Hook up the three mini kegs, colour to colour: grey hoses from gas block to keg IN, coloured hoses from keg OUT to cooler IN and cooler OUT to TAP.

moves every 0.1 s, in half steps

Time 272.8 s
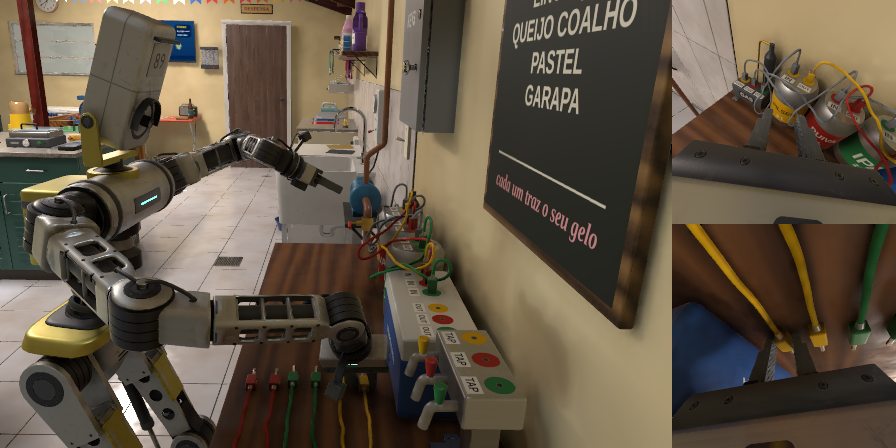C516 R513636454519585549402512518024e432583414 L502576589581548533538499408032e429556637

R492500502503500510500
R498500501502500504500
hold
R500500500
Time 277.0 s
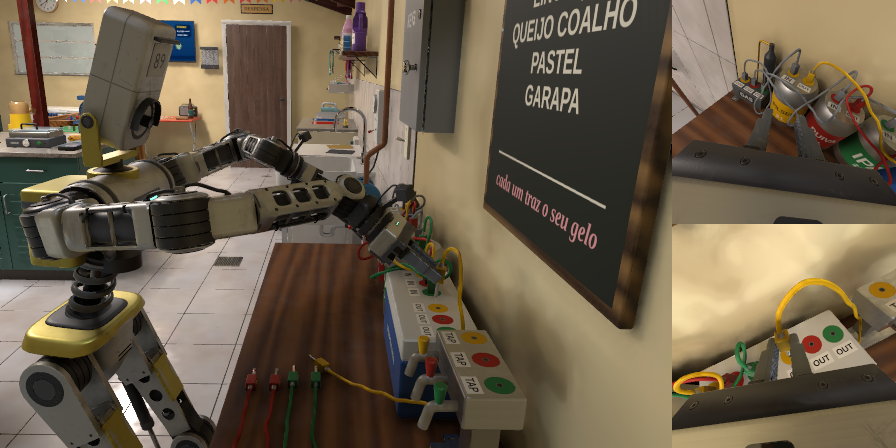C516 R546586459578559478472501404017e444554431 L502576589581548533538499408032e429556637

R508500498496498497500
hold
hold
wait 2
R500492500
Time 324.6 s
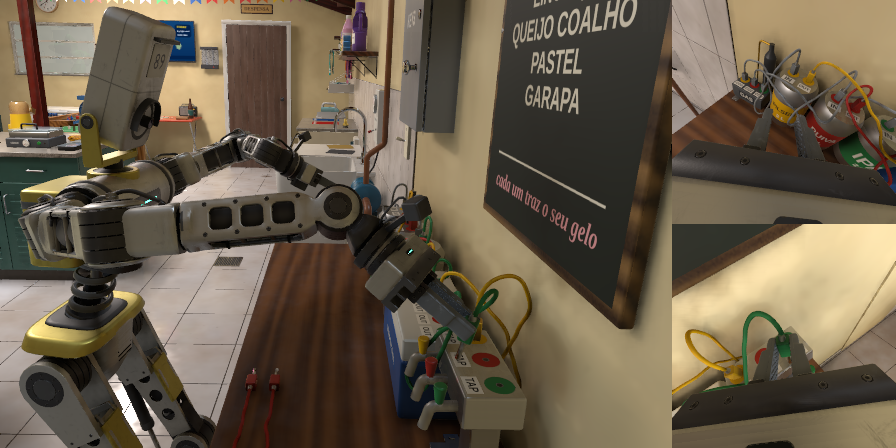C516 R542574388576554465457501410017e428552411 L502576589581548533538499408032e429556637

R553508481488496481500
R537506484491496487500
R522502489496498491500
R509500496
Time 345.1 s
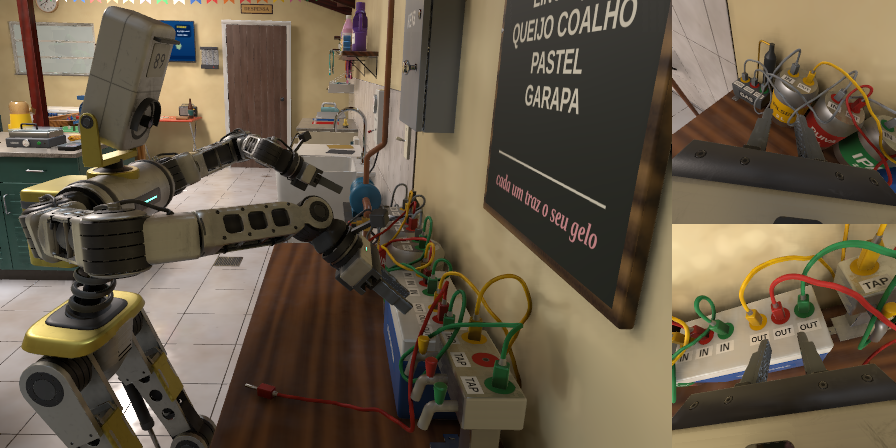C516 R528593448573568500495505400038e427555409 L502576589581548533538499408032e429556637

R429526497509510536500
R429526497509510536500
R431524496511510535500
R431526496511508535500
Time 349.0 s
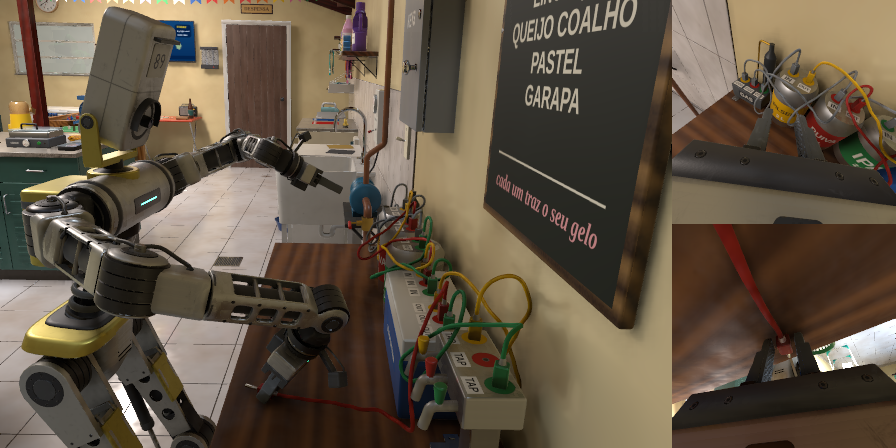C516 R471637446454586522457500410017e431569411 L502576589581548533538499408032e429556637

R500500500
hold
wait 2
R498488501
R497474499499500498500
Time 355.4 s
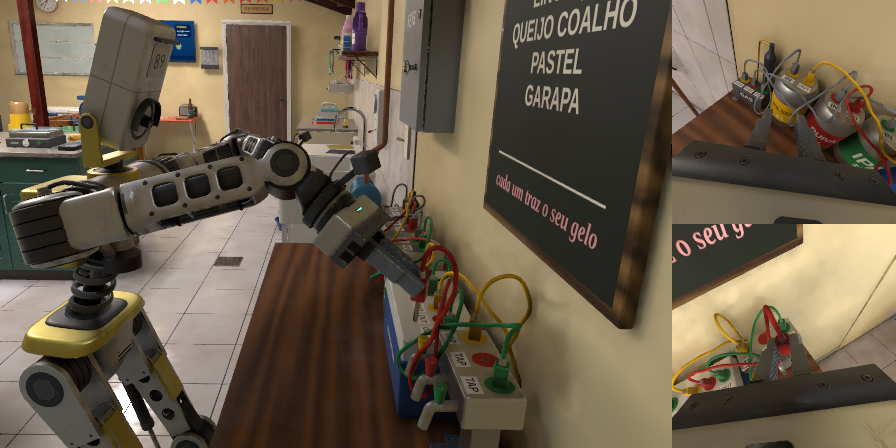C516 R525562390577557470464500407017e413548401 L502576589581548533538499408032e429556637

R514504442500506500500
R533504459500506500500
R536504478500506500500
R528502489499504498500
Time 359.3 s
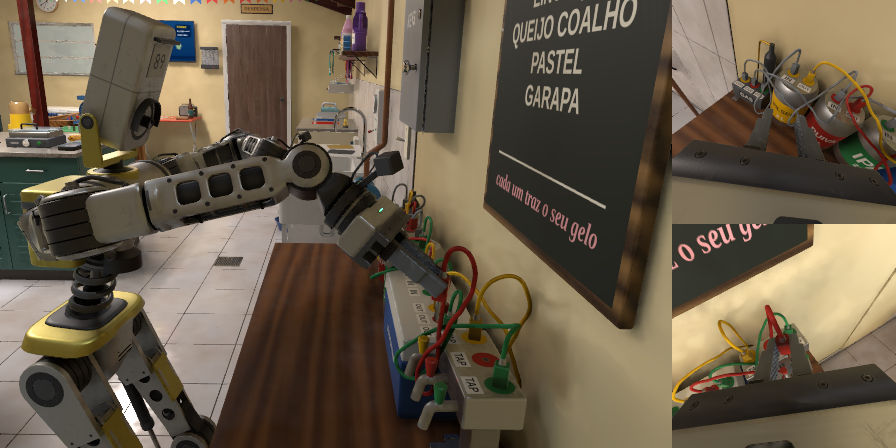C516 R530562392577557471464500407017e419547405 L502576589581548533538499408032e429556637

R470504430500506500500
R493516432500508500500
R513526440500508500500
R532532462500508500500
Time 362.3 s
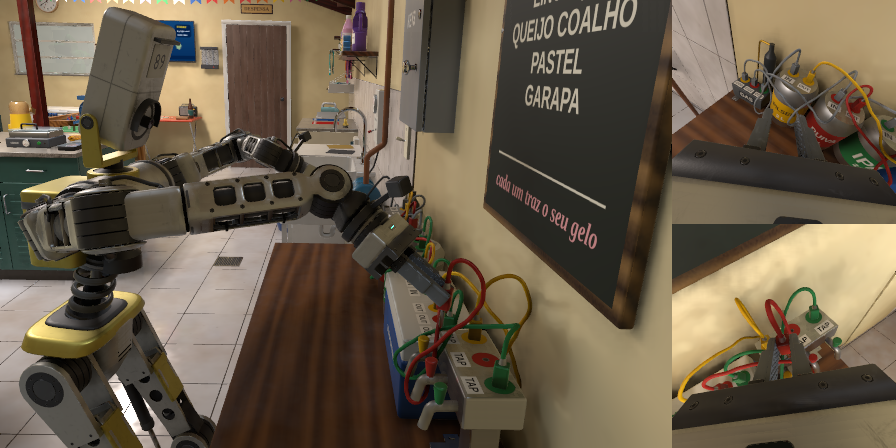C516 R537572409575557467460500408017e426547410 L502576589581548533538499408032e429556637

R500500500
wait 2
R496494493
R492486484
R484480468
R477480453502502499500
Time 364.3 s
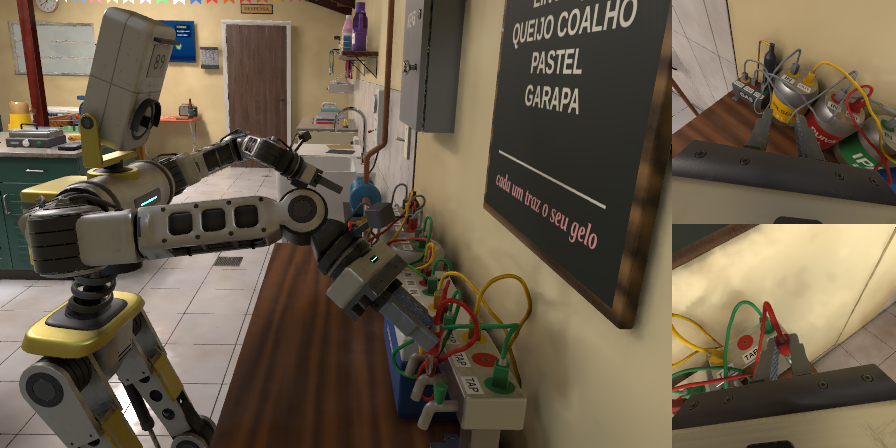C516 R529575385574558465457501410017e416552402 L502576589581548533538499408032e429556637

R494490501e493488499
R484478503498502501500
R470466508
R459464511
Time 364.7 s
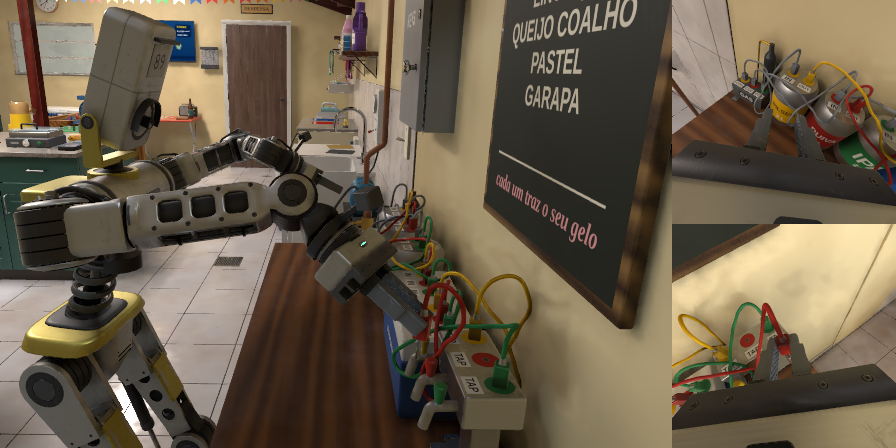C516 R524570387573557464456500410017e414549401 L502576589581548533538499408032e429556637

R442474513
R433492513
R436516509
R449538505
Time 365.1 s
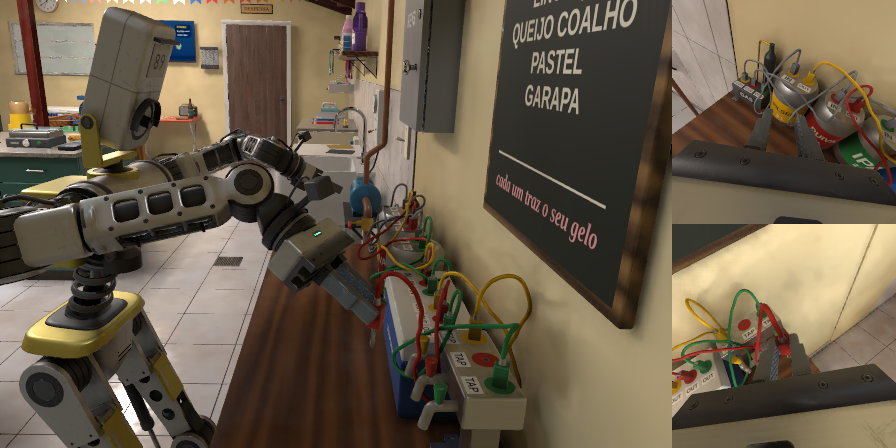C516 R510570389574557464456500410017e402551395 L502576589581548533538499408032e429556637

R471560496500500500500
R493570490
R517558489
R536538491
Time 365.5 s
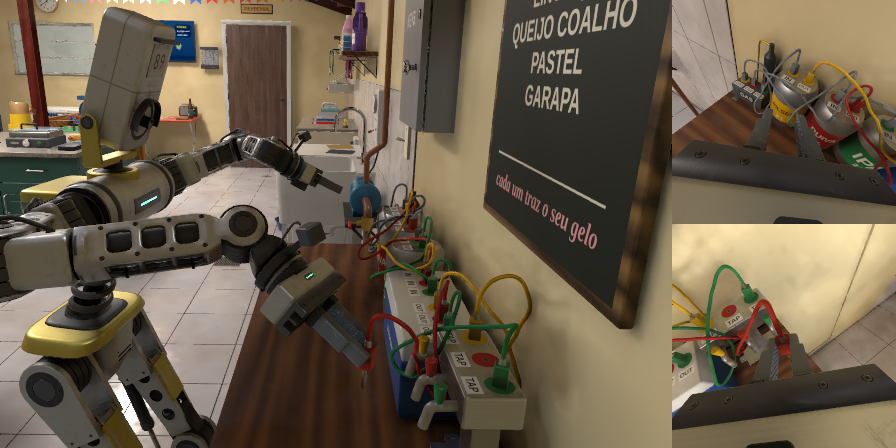C516 R510583387574557464456500410017e398556393 L502576589581548533538499408032e429556637

R545516496
R547502499
R543494510
R537494517e538484519
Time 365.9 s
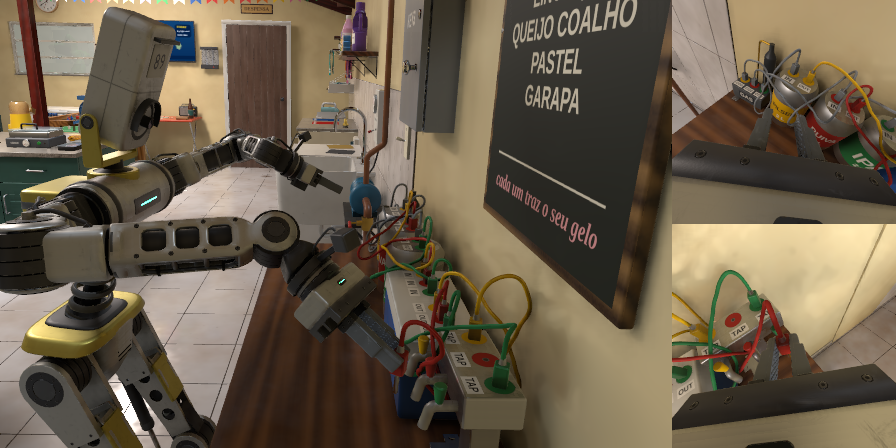C516 R520584388574557464456500410017e407555397 L502576589581548533538499408032e429556637

R537494520
R536494518
R533496513
R531498509
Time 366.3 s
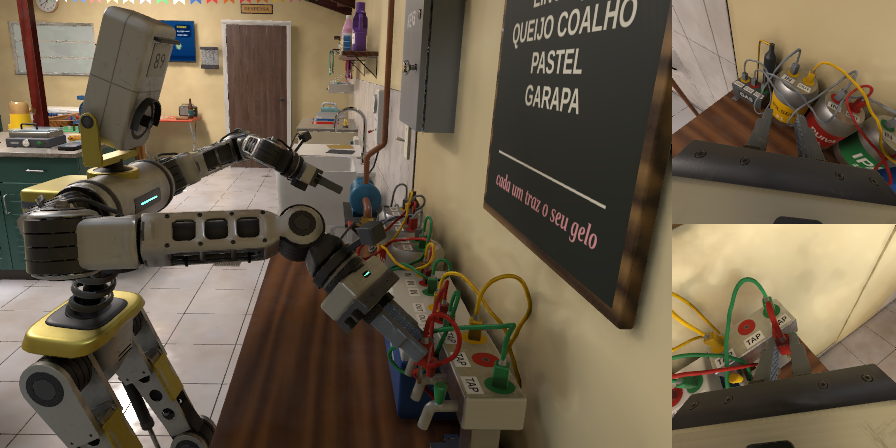C516 R528583391573557464456500410017e415552401 L502576589581548533538499408032e429556637

R528498506
R524498504
R514498502
hold
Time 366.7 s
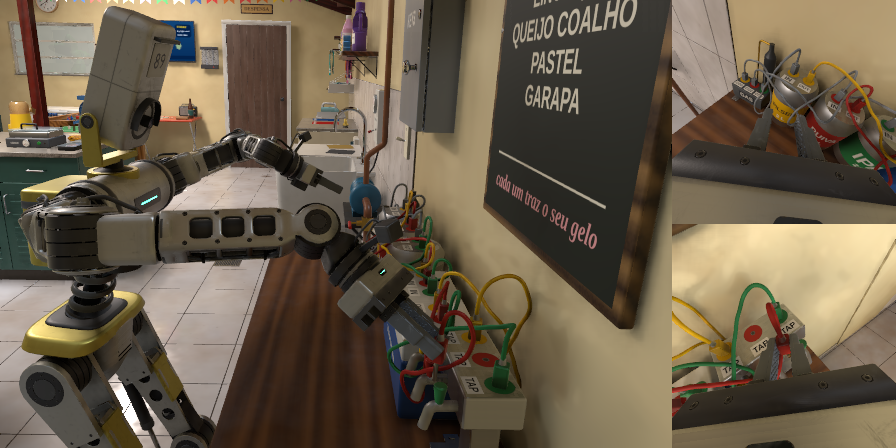C516 R532582392573557464456500410017e420552404 L502576589581548533538499408032e429556637

hold
hold
hold
R498490501
R496478502
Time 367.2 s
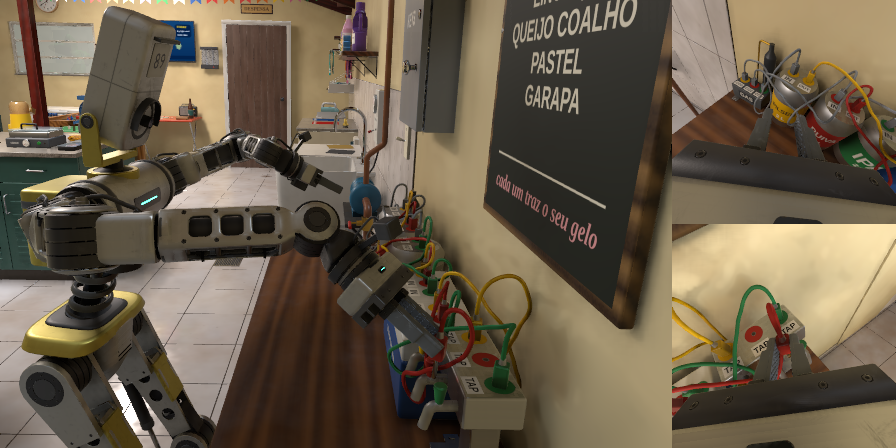C516 R532581392574557464456500410017e420552404 L502576589581548533538499408032e429556637

R497472508
R503474516
R512482525
R520494531
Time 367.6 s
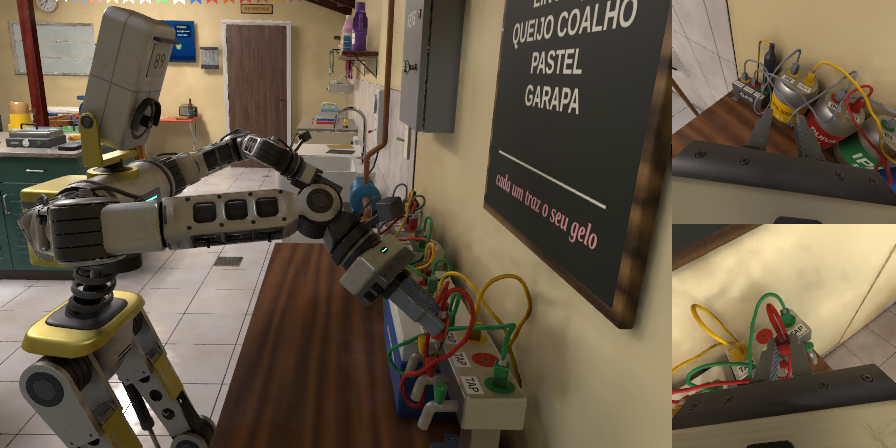C516 R533576396574557464456500410017e421550405 L502576589581548533538499408032e429556637

R528502526
R536502518
R540500509
R540500505
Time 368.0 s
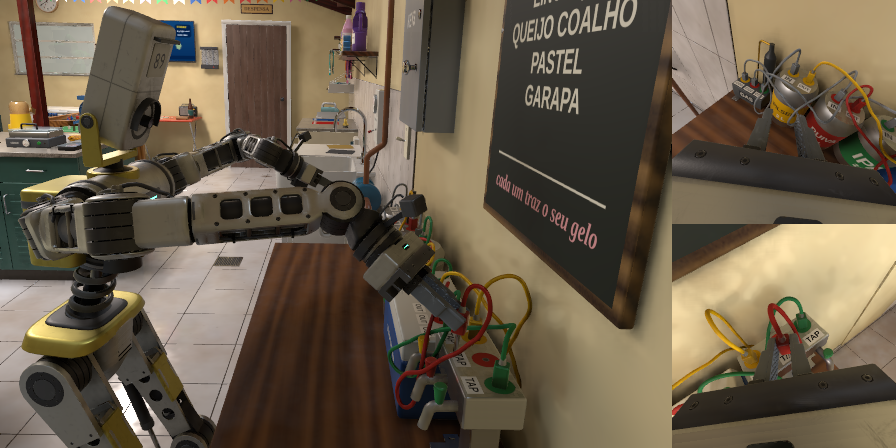C516 R541576400573558464456500410017e428550412 L502576589581548533538499408032e429556637

R539500503
R537500502
R530500498
R526498498
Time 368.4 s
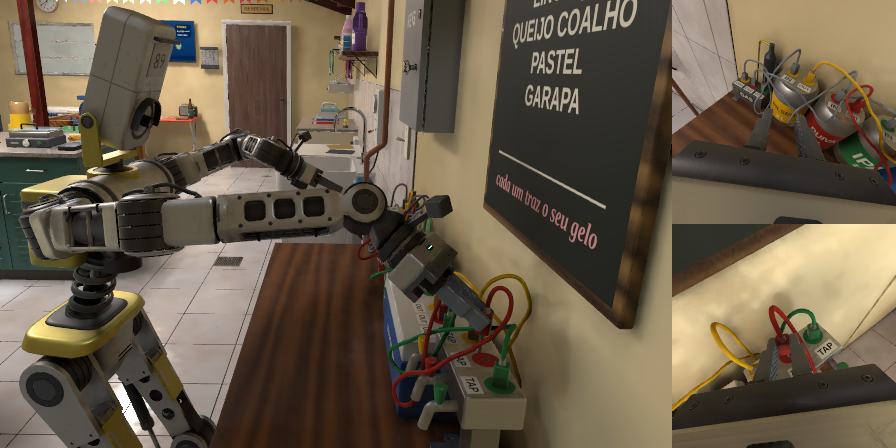C516 R549576400573558464456500410017e436551419 L502576589581548533538499408032e429556637

hold
R504498500
hold
hold
hold
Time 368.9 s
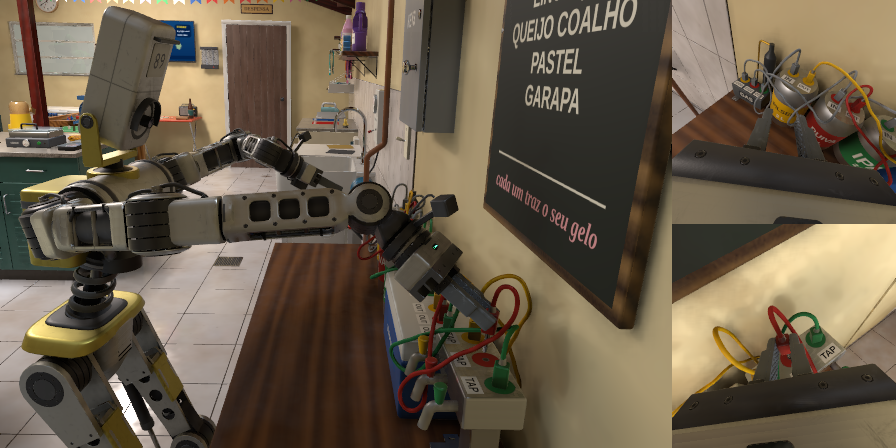C516 R550576400574557464456500410017e438552422 L502576589581548533538499408032e429556637

R502502499501500497500
R502504499
R502510499
R502516499
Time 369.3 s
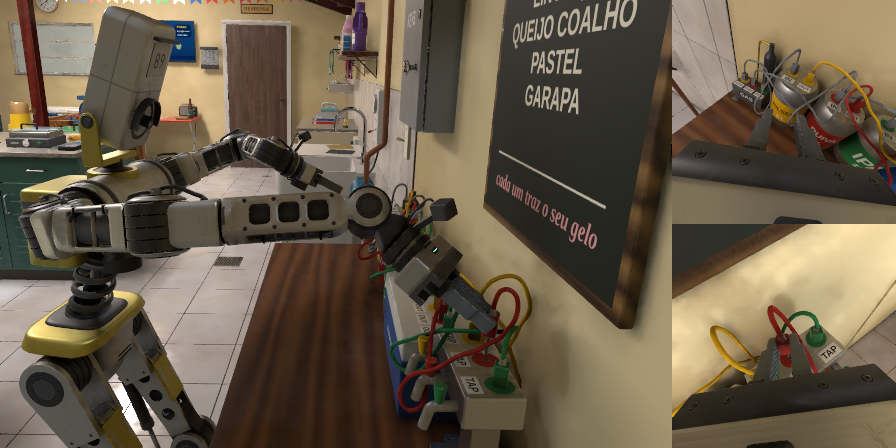C516 R550578400574557464456500410017e438553421 L502576589581548533538499408032e429556637

R502518499
R502516499
R505510497
R509508496
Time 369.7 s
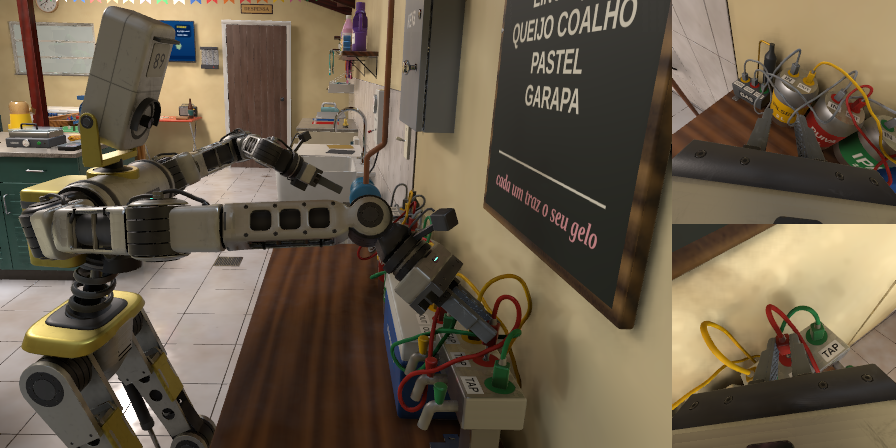C516 R551580400574557464456501410017e438554421 L502576589581548533538499408032e429556637

R507514496
R505526497500500500500
R504534496501500502500
R503542496502500504500
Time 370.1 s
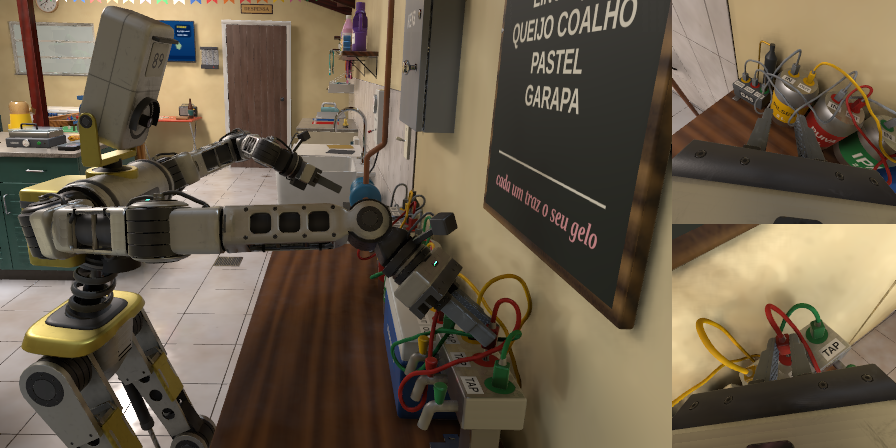C516 R550582400574557464456501410017e438555422 L501576589582548533538499408032e429556637

R504552496502500508500
R504562496503500510500
R504574496504500512500
R506582495504500513500
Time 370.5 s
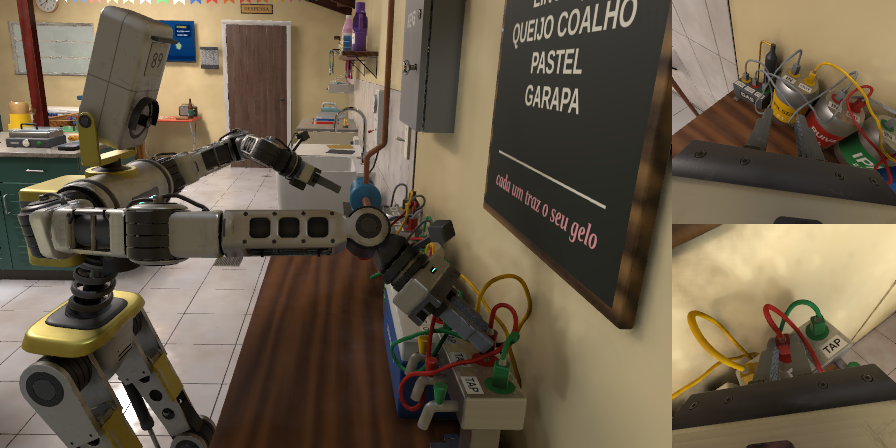C516 R550585400574557464456500410017e438556421 L501576590582547533538498408032e429556637

R507582492505500515500
R507580492
R505574493503502510500
R505570493502502508500
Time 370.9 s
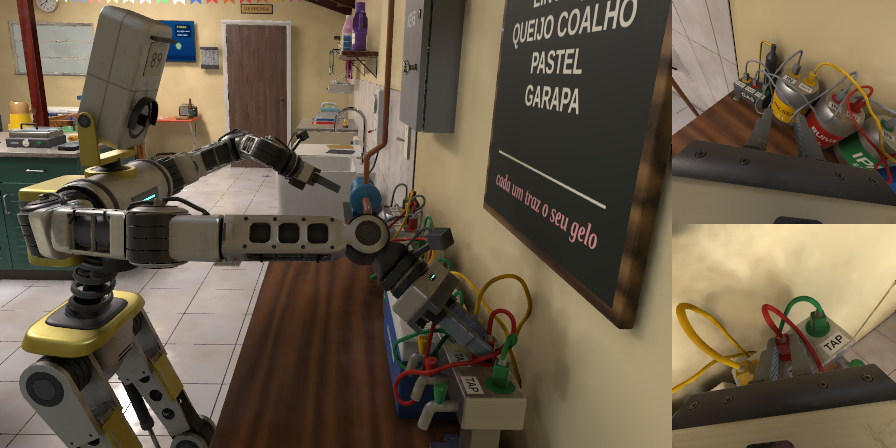C516 R550587400575556463456500410017e439557421 L501576590582547533538498408032e429556637

R504554496503500505500
R504532496502500504500
R505512497502500499500
R504494498500500496500
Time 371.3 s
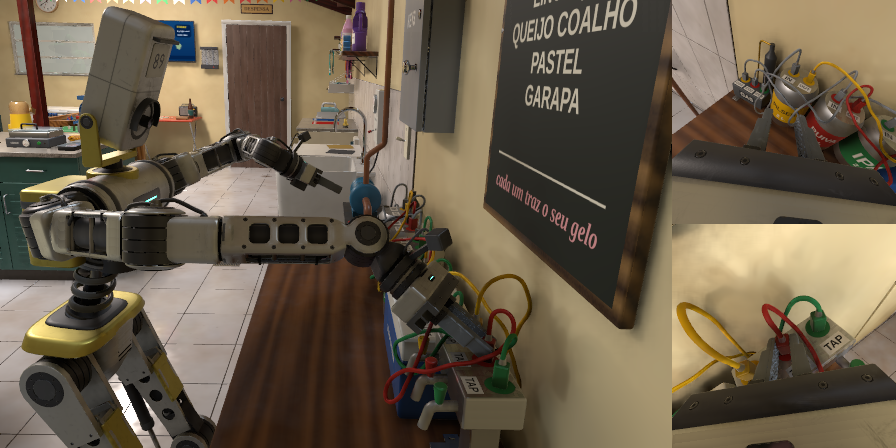C516 R550587400575555463456500410017e437557419 L502576589581548533538499408032e429556637

R504490498
R504488498
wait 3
R500500500500500500500
hold
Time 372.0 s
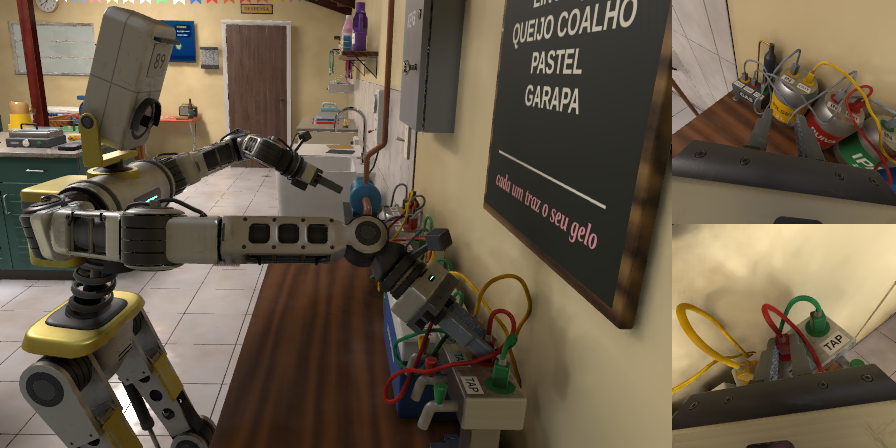C516 R550587400575555464456501410017e437556419 L502576589581548533538499408032e429556637

hold
hold
R500500500500500500515
hold
hold
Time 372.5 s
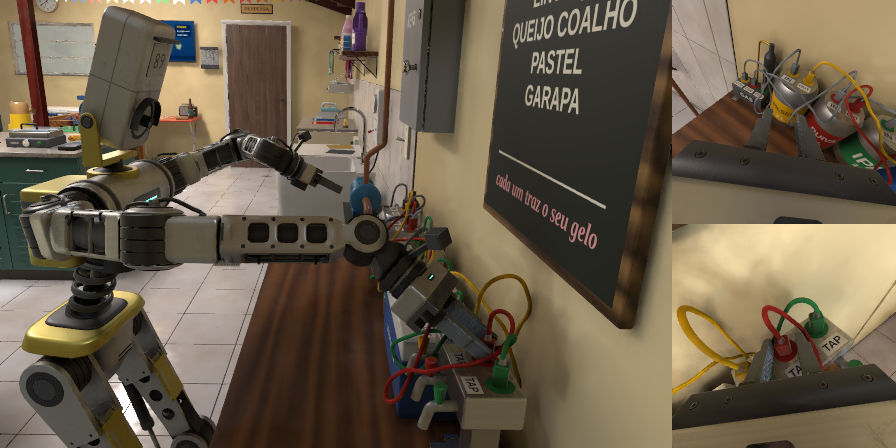C516 R550586399575555463456501410031e436556419 L502576589581548533538499408032e429556637

hold
R498498505
R490486507499498498500
R478472511498498496504
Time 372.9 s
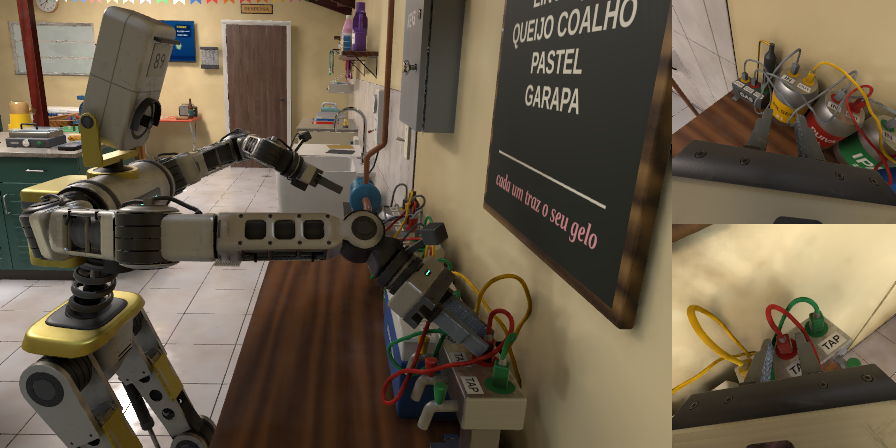C516 R548584401576554464456501410032e435555417 L502576589581548533538499408032e429556637

R457462521
R436454529500500500507
R423450534
R420450537503502501509
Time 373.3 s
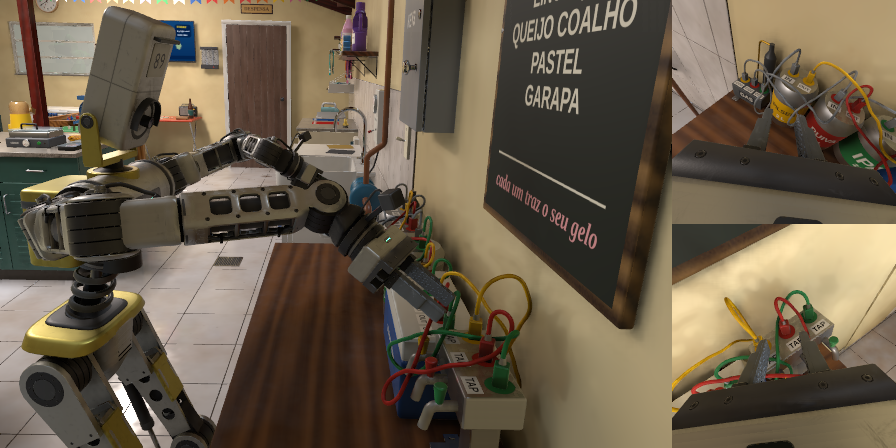C516 R534574408576553464457501410051e424549408 L502576589581548533538499408032e429556637

R418448538
R420450537500500500506
R424454535
R436462529
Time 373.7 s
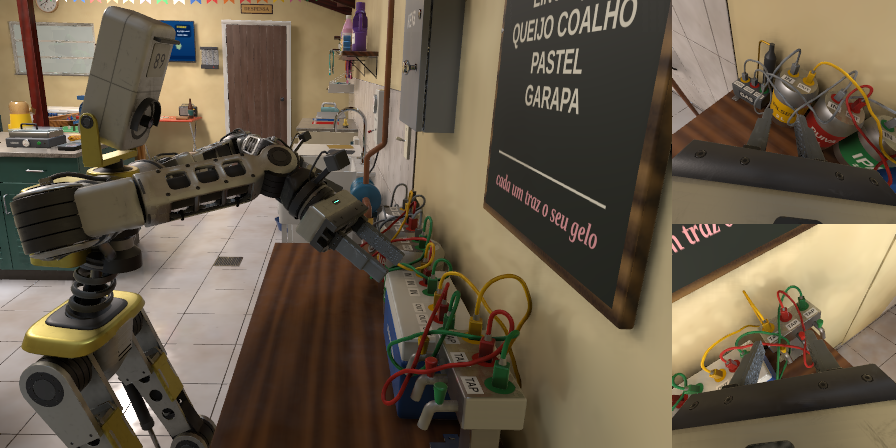C516 R517563416577553464457501410057e413545402 L502576589581548533538499408032e429556637

R458474519
R476484510
hold
R498498501501500502503
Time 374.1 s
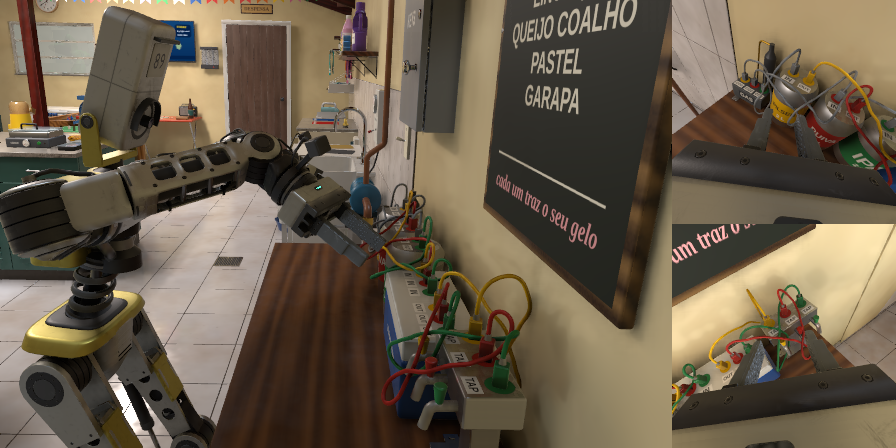C516 R512560418576553464456501410058e410544401 L502576589581548533538499408032e429556637

hold
hold
hold
hold
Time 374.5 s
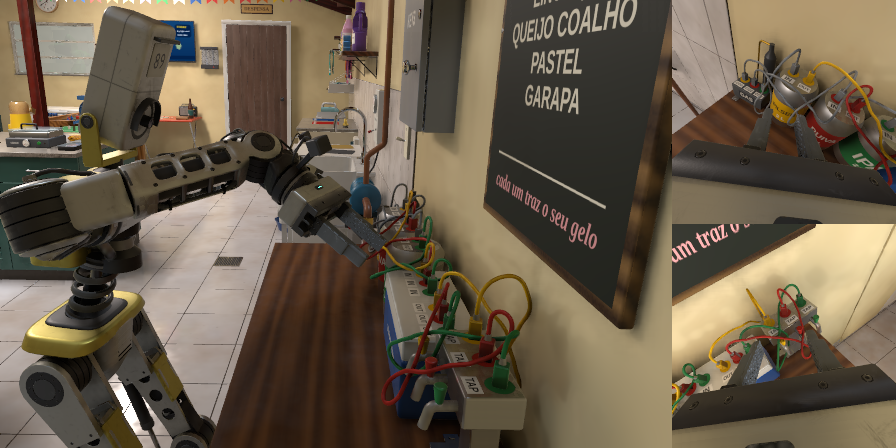C516 R512560418576554464456501410060e410544401 L502576589581548533538499408032e429556637

hold
hold
hold
hold
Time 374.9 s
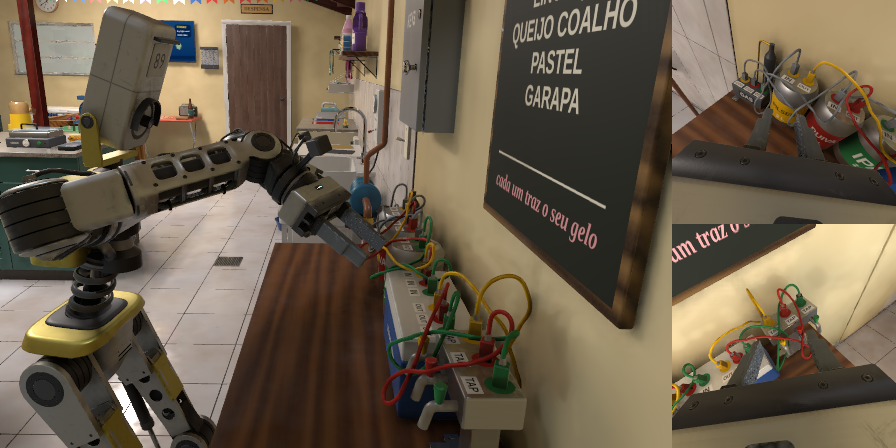C516 R512560418576554464456501410060e410544401 L502576589581548533538499408032e429556637

done
